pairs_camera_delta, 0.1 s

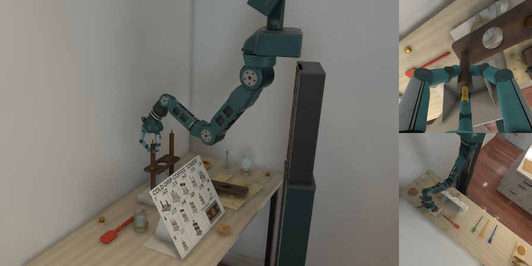R -217 76 2094, -2 94 35, 100 0 6, 17, tips 0 -17 150, 14 8 150, -15 9 151. Base. Camera 1094, 3 -94 -35

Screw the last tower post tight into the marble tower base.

position x=-1 y=-2 z=-2 rotation rx=-0.4 ry=+16.2 rz=+6.6 grip=-14 thumb thumb_x=+0 thumb_y=+6 thumb_z=-3 index index_x=-9 index_y=-5 index_z=-5 middle middle_x=+10 middle_y=-6 middle_z=-5 | base forward=+0 left=+0 turn_left=+0.0
